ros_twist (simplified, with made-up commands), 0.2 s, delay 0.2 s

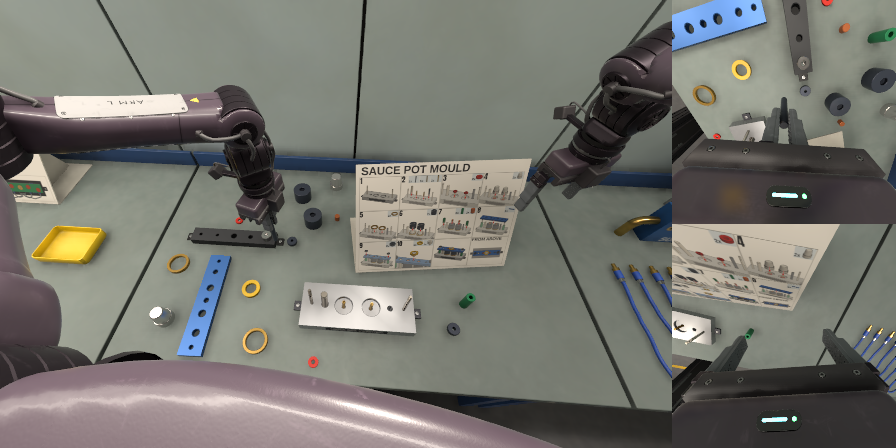R 599 -330 1133, 0 0 -100, 48 -88 0, 110. L 476 252 1039, 0 0 -100, 99 -15 0, 11. Base. Camera 129 16 1578, 57 12 -81, 21 -98 0

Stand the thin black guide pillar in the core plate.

right_twist: {linear: {x: 0.000, y: 0.000, z: 0.000}, angular: {x: 0.00, y: 0.00, z: 0.00}}
right_gripper: {position: 0.110}
left_twist: {linear: {x: -0.074, y: -0.215, z: 0.007}, angular: {x: 0.01, y: 0.00, z: -0.07}}
left_gripper: {position: 0.000}
cmd_vel: {linear: {x: 0.000, y: 0.000}, angular: {z: 0.00}}
